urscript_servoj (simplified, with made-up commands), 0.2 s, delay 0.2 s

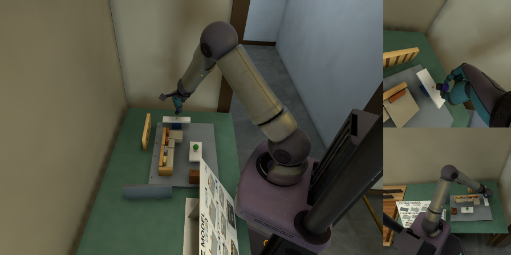R joints 8 48 -21 98 128 -4 -110, 565 -260 141, -8 -11 -99, 78 -62 0, 9, tips 16 31 124, 18 64 125, 6 45 63, -10 42 56, -22 42 51. Torso joints 795. Base. Camera 112 560 889, 31 -67 -68, -89 -45 4
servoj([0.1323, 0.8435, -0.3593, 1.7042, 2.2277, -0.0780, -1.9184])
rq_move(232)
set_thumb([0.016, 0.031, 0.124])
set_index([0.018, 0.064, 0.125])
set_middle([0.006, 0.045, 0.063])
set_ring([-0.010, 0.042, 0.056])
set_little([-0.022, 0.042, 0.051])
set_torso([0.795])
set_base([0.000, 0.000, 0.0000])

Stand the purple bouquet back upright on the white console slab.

servoj([-0.0994, 0.9686, -0.5006, 1.6109, 2.2264, -0.3107, -1.9531])
rq_move(255)
set_thumb([0.019, 0.054, 0.115])
set_index([0.019, 0.041, 0.116])
set_little([-0.021, 0.041, 0.052])
